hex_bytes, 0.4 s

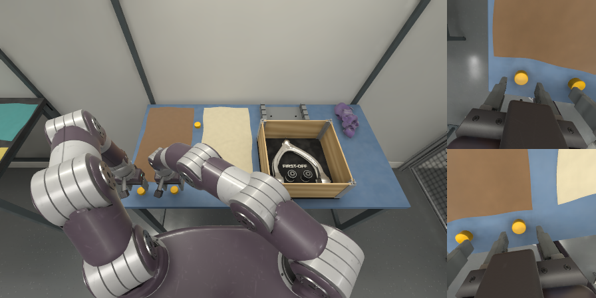R -211 837 369, 1 100 -1, 100 -1 0, 61. L -362 835 366, 0 100 0, 100 0 0, 60. Base. Head 0 56. Camera 889, 0 83 56, 100 0 0

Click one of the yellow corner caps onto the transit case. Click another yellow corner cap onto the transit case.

7FF7FF8218008008005A77FE80281A8008008005CE800800800800800
